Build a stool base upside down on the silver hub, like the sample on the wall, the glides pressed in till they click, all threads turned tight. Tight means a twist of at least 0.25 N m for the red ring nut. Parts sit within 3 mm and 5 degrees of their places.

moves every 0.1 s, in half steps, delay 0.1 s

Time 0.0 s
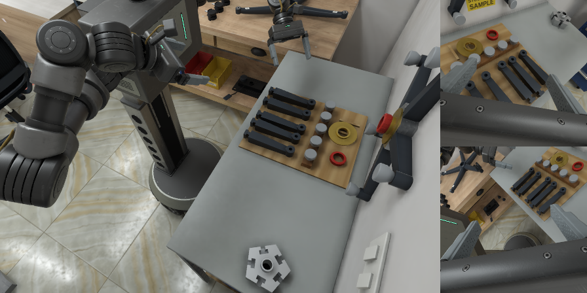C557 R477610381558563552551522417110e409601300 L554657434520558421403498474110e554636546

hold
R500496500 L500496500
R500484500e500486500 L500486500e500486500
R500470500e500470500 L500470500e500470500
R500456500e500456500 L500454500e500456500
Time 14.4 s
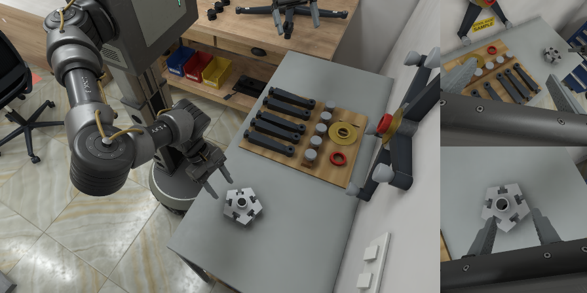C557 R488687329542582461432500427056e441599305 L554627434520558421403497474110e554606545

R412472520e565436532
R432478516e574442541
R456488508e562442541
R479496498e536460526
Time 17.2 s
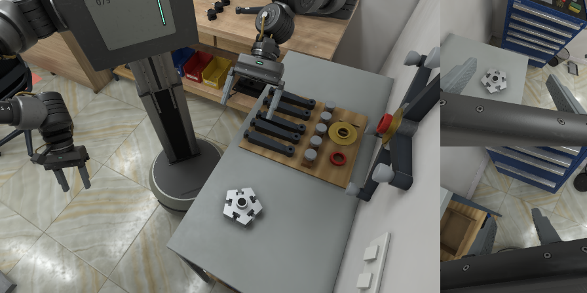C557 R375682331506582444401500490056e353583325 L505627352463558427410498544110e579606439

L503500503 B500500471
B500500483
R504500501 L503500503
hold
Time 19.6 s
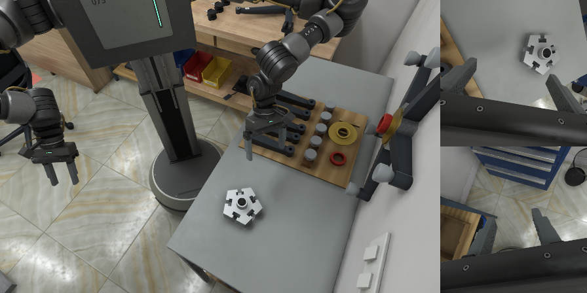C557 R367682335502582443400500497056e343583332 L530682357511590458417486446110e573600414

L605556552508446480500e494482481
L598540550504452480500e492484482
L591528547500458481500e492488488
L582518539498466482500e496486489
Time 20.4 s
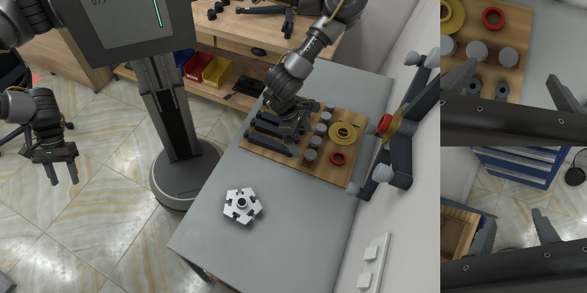C557 R367681335501582443400500497056e343583332 L561693373547584473451499413110e571595411

hold
hold
L500500500500500500460
L500500500500500500460
L500500500500500500460
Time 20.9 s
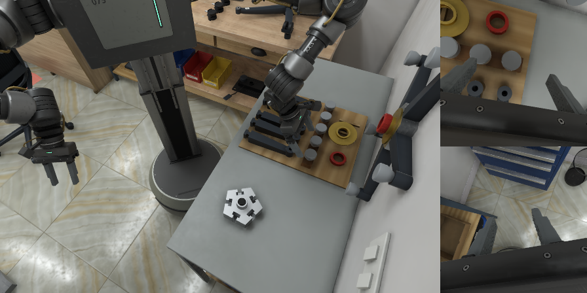C557 R367681335502582443400500497056e343583332 L562693373548584474453500412110e571595410

L498500501500500500460
L498500501500500500468
hold
hold
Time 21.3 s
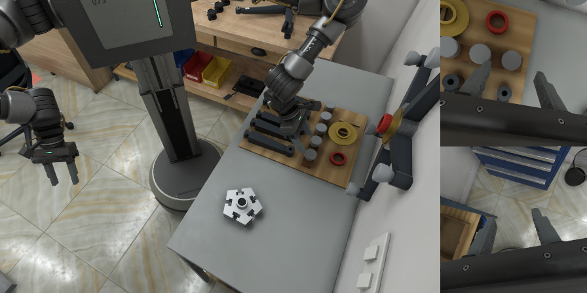C557 R367681335502582443400500497056e343583332 L562693373548584474453500412061e571595410

L508510498
L517528493
L527552487e509550529
L537574484e510570539
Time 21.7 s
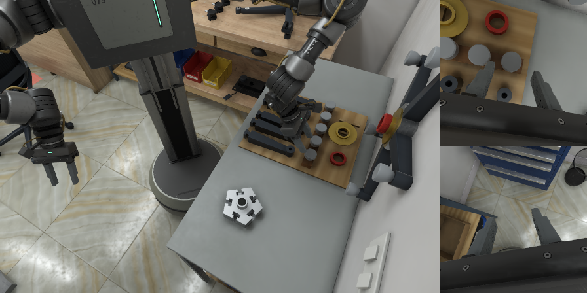C557 R367681335502582443400500497056e343583332 L563696372548584474453500412058e572596411

L536574488502500499500e507562529
L525558492
L507532496
L499512498
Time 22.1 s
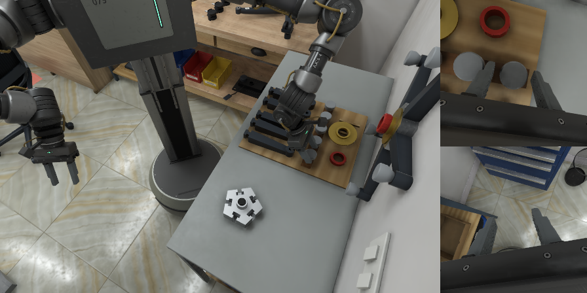C557 R367681335501582443400500497056e343583332 L570710370549584475453501412058e573609416

L497500499498500501500
L498500501498500501470
hold
hold
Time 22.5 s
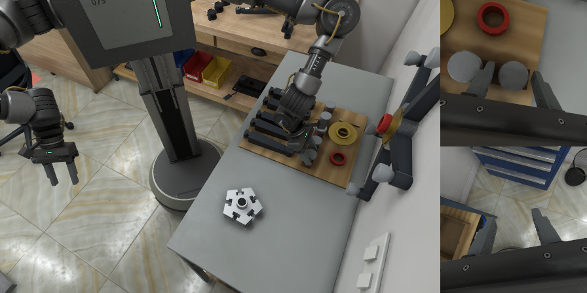C557 R366681335502582443400500497056e343583332 L570711369549584474453500412058e573609416

hold
hold
hold
L500498500
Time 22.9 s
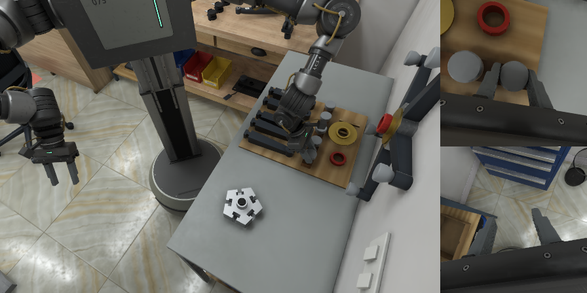C557 R367681335501582443400500497056e343583332 L570711370548584474453500412041e573609416

L500480500
L500452500
L492440502
L480450511
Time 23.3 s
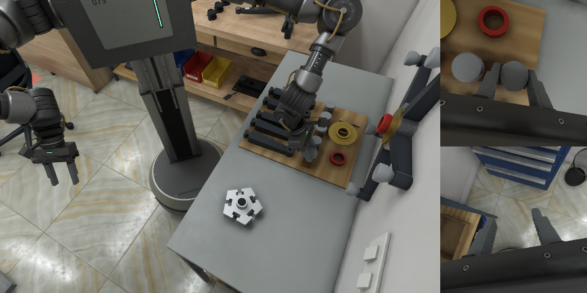C557 R367681335501582443400500497056e343583332 L570707369548584474453500412041e574607417

L468470517
L459488522
L448500527
L442506529e467506443
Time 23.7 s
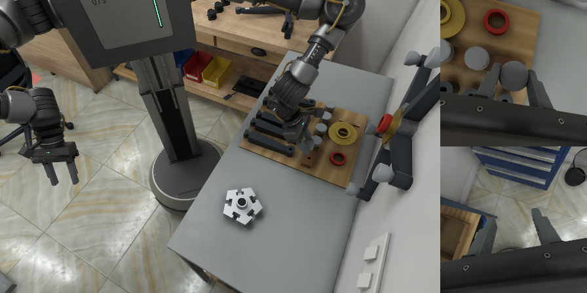C557 R367681335501582443400500497056e343583332 L564700373548584474453500412041e573604416

L451508524e465502442
L468510517e473500456
L484510509e481500474
L495506504e493500490
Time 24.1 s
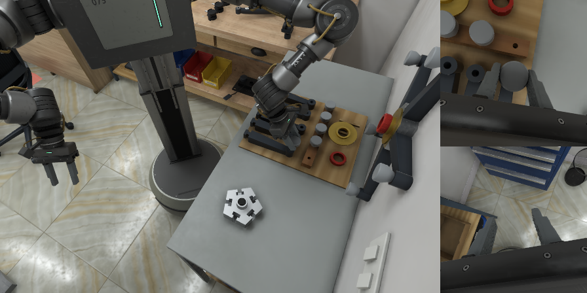C557 R366682335502582443400500497056e343583332 L554702378549583474453500412041e567605405

Le497502499
L501500502
hold
hold
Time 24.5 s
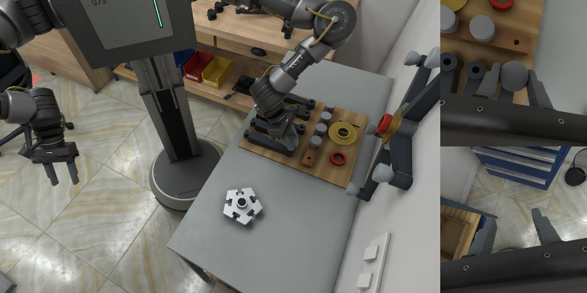C557 R367681335501582443400500497056e343583332 L554702378548584474453500412041e567605404

hold
hold
hold
L500504500
L500508500
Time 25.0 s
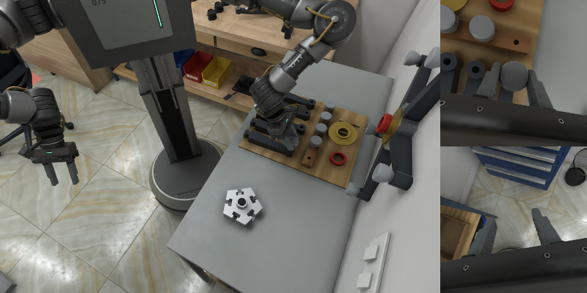C557 R367681335502582443400500497056e343583332 L554702378548584474453500412041e567605404

L498512501
L498516501
L500524500
L500530500
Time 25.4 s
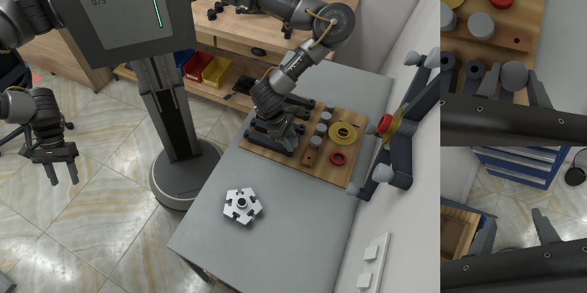C557 R367681335502582443400500497056e343583332 L553705378549584474453500412041e566608404

L501528502501500502500
L503522501
L503522501501500504500
L503526501
